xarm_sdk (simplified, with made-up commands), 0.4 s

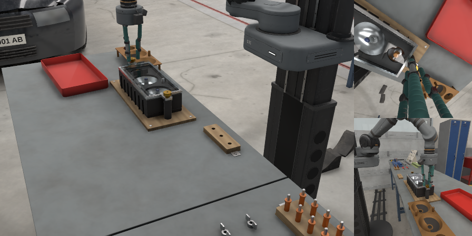R 472 -381 121, 1 0 -100, 96 -27 1, 34. Base. Camera 946 1074 667, -37 -80 -48, -91 42 0
arm.set_servo_cartesian([472.1, -381.0, 121.1, 179.7, -0.1, 74.6])
arm.set_gripper_position(228)
base.move(0.0, 0.0, 0.0)

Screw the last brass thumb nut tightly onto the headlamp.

arm.set_servo_cartesian([471.7, -380.5, 114.9, 179.7, -0.2, 87.9])
arm.set_gripper_position(113)
base.move(0.0, -0.1, 0.0)
